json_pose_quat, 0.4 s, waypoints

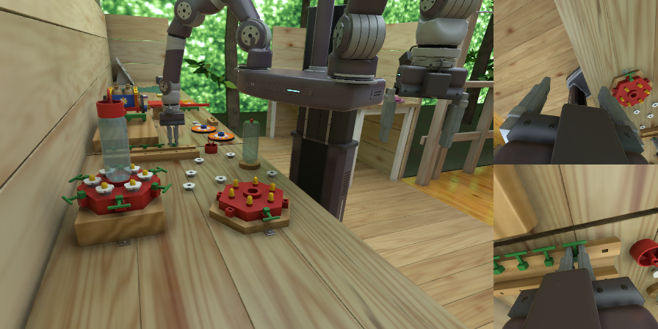R 243 -449 39, 3 7 -100, -92 40 0, 13. L 236 423 267, 1 1 -100, 57 -82 0, 94. Base. Camera 819 589 405, -64 -67 -37, -73 68 4
{"right": {"position": [0.243, -0.449, 0.039], "rotation": [0.032, -0.546, 0.837, 0.021], "gripper": 0.013}, "left": {"position": [0.236, 0.423, 0.267], "rotation": [0.001, -0.954, -0.300, -0.005], "gripper": 0.094}, "base": [0.000, 0.000, 0.000]}

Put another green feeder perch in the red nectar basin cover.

{"right": {"position": [0.242, -0.450, 0.056], "rotation": [0.035, -0.549, 0.835, 0.022], "gripper": 0.000}, "base": [0.001, 0.000, 0.000]}
